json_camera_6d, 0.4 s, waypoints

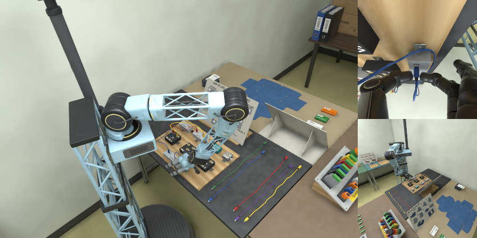R 16 282 1711, -34 24 91, -77 48 -42, 14, tips 0 -22 157, 30 96 175, 0 15 159, -30 96 176. Camera 1393, -11 -75 -66
{"arm": {"position": [0.016, 0.282, 1.711], "rotation": [0.538, 0.843, -0.025, -0.772, 0.481, -0.415], "gripper": 0.014, "thumb": [0.000, -0.022, 0.157], "index": [0.030, 0.096, 0.175], "middle": [0.000, 0.015, 0.159], "ring": [-0.030, 0.096, 0.176]}}

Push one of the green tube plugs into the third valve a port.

{"arm": {"position": [0.025, 0.232, 1.661], "rotation": [0.576, 0.812, -0.099, -0.772, 0.499, -0.394], "gripper": 0.016, "thumb": [0.000, -0.022, 0.158], "index": [0.030, 0.119, 0.162], "middle": [0.000, 0.018, 0.160], "ring": [-0.030, 0.115, 0.164]}}
